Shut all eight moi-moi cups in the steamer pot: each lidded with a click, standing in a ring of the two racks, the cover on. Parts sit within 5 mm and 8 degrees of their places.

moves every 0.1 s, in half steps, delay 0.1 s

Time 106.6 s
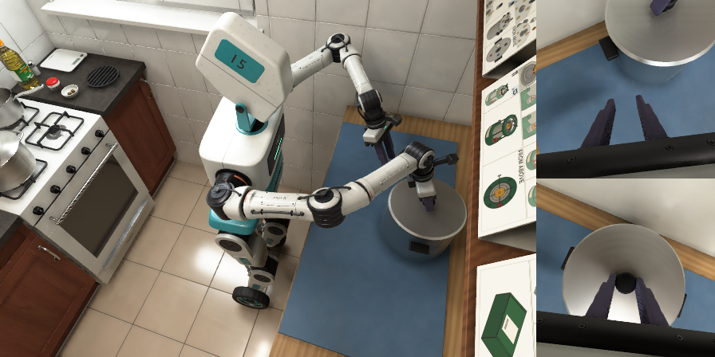C554 R607765410534594498493500400036e518705375 L585770457535591475442500419039e545709548

R500502500
hold
R500490500
R500474500
R495456493498498500500
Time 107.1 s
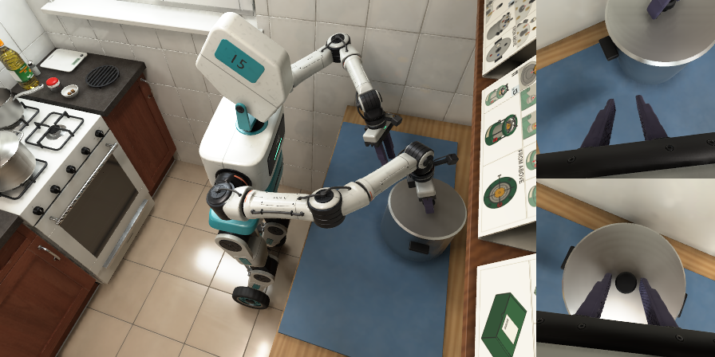C554 R607765410534594498493500400052e518705375 L585770457534591475442500419039e545710548

R484442482
R465450467500496500500
R448470451500494500500
R437490440500492502500
R435498438500492502500e447488417
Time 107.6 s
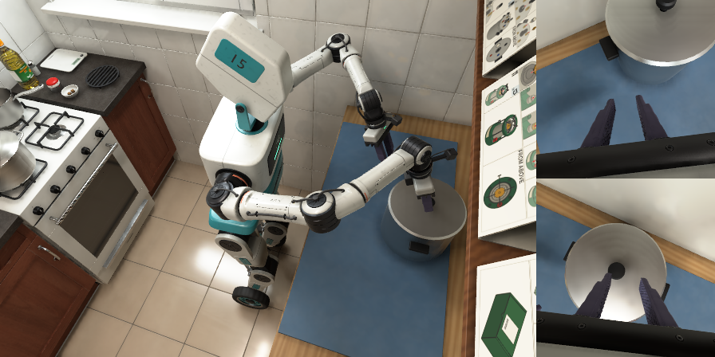C554 R601754405535594498495500400052e513699366 L585770458534591475442500419039e545710548

R443500445500492502500
R454500458500494502500
R470502475
R489500489
R498500498
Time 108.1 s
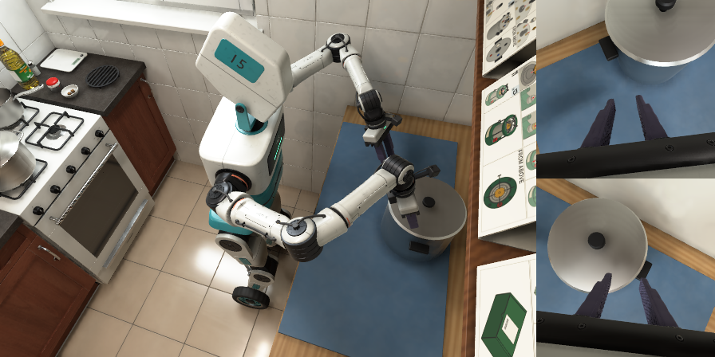C554 R586753391535594500502499400052e501698349 L585770457534591475442500419039e545709548

hold
hold
hold
hold
hold
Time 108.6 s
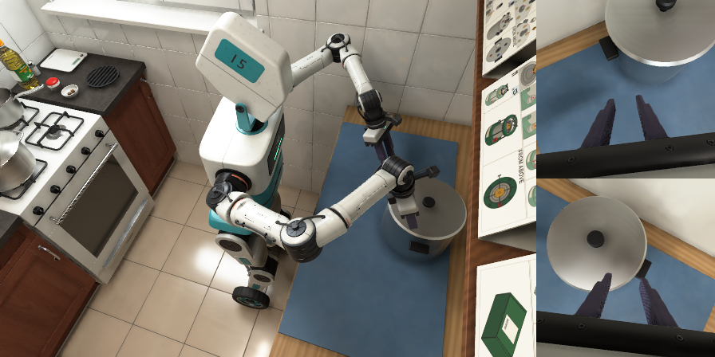C554 R586753390534594500502499400052e501698349 L585770457534591475442500419039e545709548

hold
hold
hold
hold
hold
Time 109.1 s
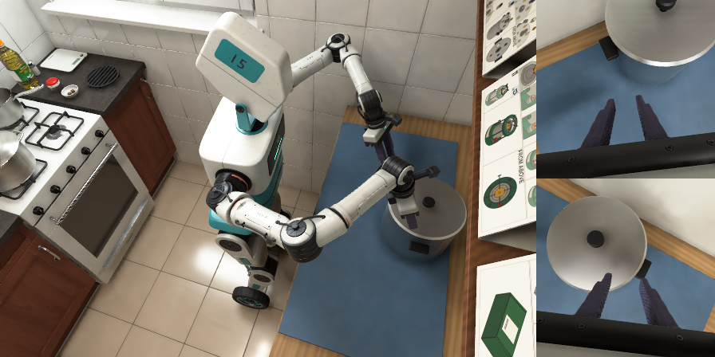C554 R586753390534594500501499400052e501698349 L585770457534591475442500419039e545709548

done
